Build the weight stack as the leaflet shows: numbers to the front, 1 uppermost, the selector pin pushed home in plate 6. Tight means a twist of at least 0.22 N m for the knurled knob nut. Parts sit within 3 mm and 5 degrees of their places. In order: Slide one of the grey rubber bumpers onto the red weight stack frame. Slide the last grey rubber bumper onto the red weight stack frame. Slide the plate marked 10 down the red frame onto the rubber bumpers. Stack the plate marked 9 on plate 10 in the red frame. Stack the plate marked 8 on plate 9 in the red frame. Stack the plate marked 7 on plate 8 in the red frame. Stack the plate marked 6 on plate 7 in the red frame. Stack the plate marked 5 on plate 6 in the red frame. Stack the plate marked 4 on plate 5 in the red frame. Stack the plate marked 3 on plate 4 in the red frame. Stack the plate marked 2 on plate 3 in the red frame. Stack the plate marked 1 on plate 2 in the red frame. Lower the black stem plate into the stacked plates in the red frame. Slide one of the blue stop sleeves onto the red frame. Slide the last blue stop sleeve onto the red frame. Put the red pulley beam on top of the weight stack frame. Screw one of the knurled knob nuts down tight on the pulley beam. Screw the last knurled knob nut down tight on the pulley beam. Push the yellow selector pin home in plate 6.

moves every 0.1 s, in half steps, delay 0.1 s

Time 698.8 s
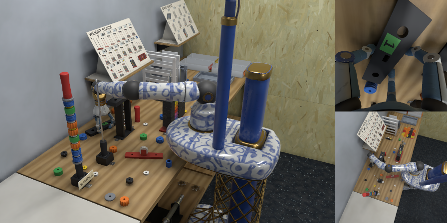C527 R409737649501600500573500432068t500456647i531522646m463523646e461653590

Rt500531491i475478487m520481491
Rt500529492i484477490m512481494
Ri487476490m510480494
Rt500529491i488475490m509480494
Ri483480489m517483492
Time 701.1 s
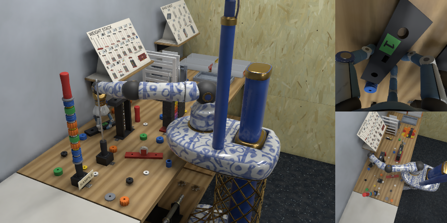C527 R408737648500600500573500432051t500456646i517521643m479521644e461652590

R500486500
hold
R502488500
hold
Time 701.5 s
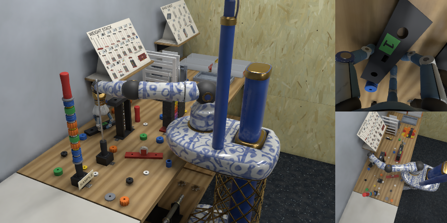C527 R408737648500600500573500432051t500456647i516520643m479520644e461652590

hold
R500490500
hold
Ri488476490m510482493
R502486500
R500482500e501496492
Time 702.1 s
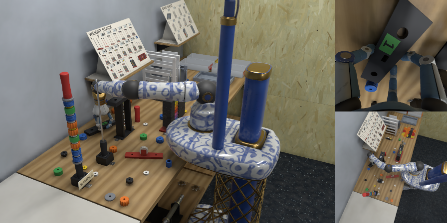C527 R408736648500600500573499432050t500455647i516520643m478520644e461652590

R500474498
R500470496500498500500
R501454492500494502500
R502446486502488502500t500531491i489475490m510482493
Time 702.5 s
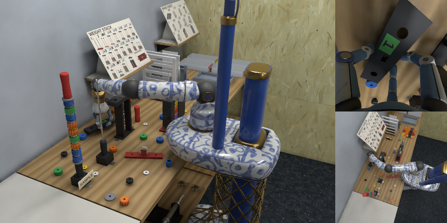C527 R408732648501600499574499432050t500455647i516520643m478519644e461651589

R500442478502482502500
R499440472500476500500
R498434464500470500500e504468466
R499428456500464500500e507468458
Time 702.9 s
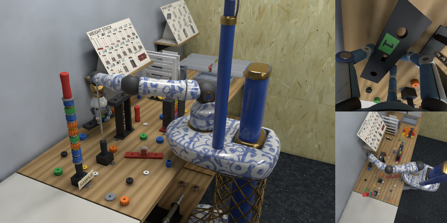C527 R408721643500600500583500444050t500454647i516519644m478519644e461643585

R498424445502458500500i490476490m509483494e509456455
R499424441502454500500
R497422437500448500500
R497422433500446500500
